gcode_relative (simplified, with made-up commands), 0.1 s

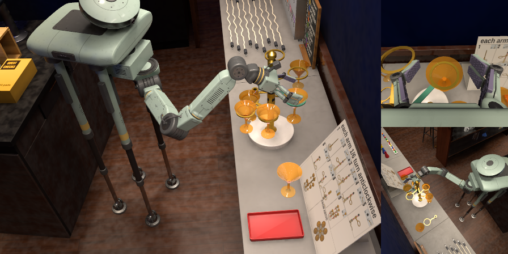R 917 -55 1164, 81 31 -50, 35 -94 0, 104. Base. Camera 1134 -1266 2209, -35 62 -70, 92 38 -12

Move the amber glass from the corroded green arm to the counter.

G91 G1 X0.7 Y-0.2 Z-8.4 A-0.1 B-0.5 C-0.1 S104.2
